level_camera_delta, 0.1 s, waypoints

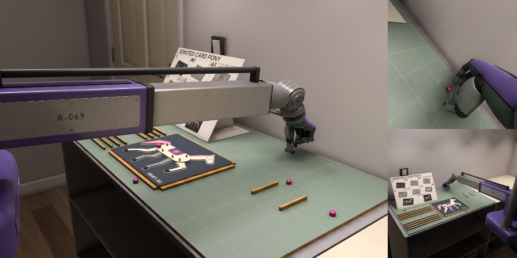R 307 434 1047, 0 100 0, 60 0 80, 7, tips 18 30 104, 18 67 105, 7 36 87, -9 31 78, -18 32 69. Base. Camera 452, 0 33 94, 100 0 0

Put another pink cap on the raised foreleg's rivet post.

R500513500500500501499t500500500i500500500m500500500r500500499l500500501 B500500500
